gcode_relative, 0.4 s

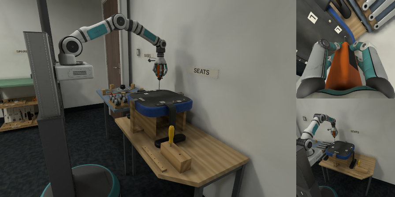R 751 78 392, -2 -2 -100, 99 -13 -1, 39, tips 0 -29 145, 26 -5 145, 9 22 144, -21 21 145, -26 -10 146. Base. Camera -4 -1123 608, 45 84 -30, 88 -47 1

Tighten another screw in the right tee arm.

G91 G1 X-0.4 Y0.5 Z5.9 A0.1 B-0.2 C6.9 S24.2
M100 (middle) -0.1 0.0 1.0
M100 (ring) -0.9 -0.5 0.0
